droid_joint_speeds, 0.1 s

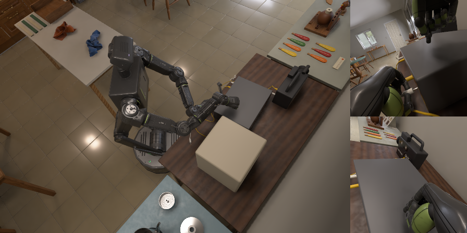R joints 63 12 -64 62 39 -58 50, 654 -15 126, -1 24 -97, 100 3 0, 0, tips 21 44 80, 17 48 124, 6 44 75, -10 41 66, -22 39 60. L joints 49 0 -90 69 -5 -100 132, 535 10 27, 46 6 -89, -56 -75 -35, 0, tips 15 -37 105, 19 -56 109, 7 -45 63, -10 -44 55, -22 -42 50. Torso joints 467. Base. Camera 445 -843 1501, -12 48 -87, 99 0 -14

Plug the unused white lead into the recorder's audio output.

[0.00, 0.00, 0.00, -0.01, 0.00, 0.00, 0.00, 1.00, 0.000, 0.000, 0.000, 0.000, 0.000, 0.000, 0.000, 0.000, 0.000, 0.000, 0.000, 0.000, 0.000, 0.000, 0.000, 0.01, -0.03, 0.01, -0.05, 0.00, 0.03, -0.01, 1.00, 0.000, 0.000, 0.000, 0.000, 0.000, 0.000, 0.000, 0.000, 0.000, 0.000, 0.000, 0.000, 0.000, 0.000, 0.000, 0.000, 0.000, 0.000, 0.00]
